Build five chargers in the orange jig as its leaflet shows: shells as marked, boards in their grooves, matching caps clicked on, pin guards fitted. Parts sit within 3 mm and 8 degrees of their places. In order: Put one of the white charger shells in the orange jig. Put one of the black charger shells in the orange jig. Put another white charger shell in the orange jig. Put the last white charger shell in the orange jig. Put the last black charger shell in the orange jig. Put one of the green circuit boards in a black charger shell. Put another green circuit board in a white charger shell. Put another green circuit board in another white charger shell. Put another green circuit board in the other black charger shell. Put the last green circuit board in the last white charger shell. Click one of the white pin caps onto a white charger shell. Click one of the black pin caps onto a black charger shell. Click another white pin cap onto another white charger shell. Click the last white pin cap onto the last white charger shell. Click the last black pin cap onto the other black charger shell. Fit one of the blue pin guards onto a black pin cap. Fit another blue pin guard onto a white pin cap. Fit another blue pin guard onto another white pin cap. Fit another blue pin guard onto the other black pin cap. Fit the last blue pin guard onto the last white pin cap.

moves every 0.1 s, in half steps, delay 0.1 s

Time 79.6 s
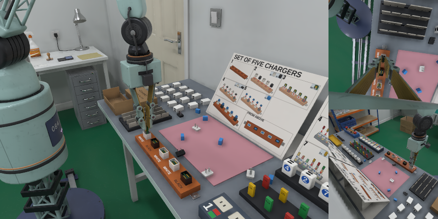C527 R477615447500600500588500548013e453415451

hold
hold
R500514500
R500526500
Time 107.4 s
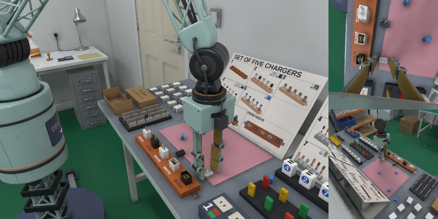C527 R527628396502600500586498551047e471442418

R500500500500500500460
R500500500500500500460
R500500500500500500467
hold
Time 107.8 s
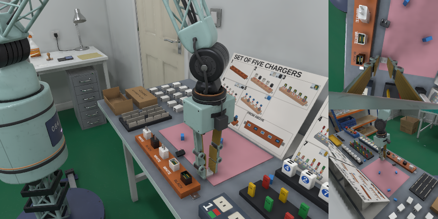C527 R527628396502600501586498551032e471442418

hold
hold
R500474500500512500500
R500448500500522500500
R500432500500530500500
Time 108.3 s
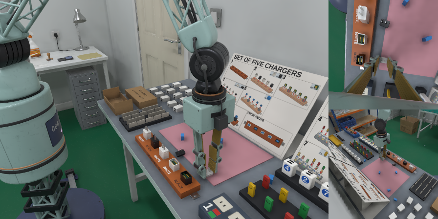C527 R528627396502600500588498548032e470440418

R500438500500536500500
R500438500501538502500
R500434500501536502500
R500436500501536502500
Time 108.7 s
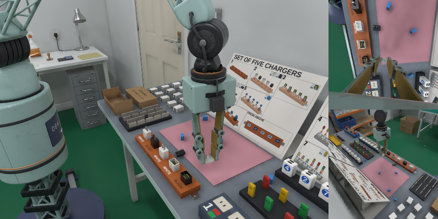C527 R527612396503600500597497524032e463431422

R496436501501538502500
R488440501500538500500
R476444505500536500500
R465452508502536499500
